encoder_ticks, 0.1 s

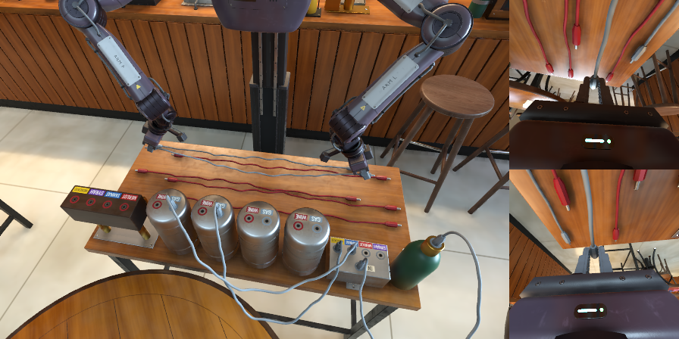R joints 67 50 -122 98 -69 -38 59, 314 -378 92, -3 -48 -88, 100 -4 -2, 15. L joints 65 51 -118 97 -71 -40 63, 321 386 95, -3 50 -86, -99 -12 -4, 15. Torso joints 913. Base. Camera 966 160 859, -61 -14 -78, -19 98 -3
2814,2614,662,3164,1265,1616,2718,15,2791,2623,702,3147,1243,1596,2768,15,913,0,0,2048

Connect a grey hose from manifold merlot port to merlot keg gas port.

2887,2719,700,3227,1277,1718,2628,0,2870,2738,709,3256,1270,1627,2752,0,913,0,0,2048
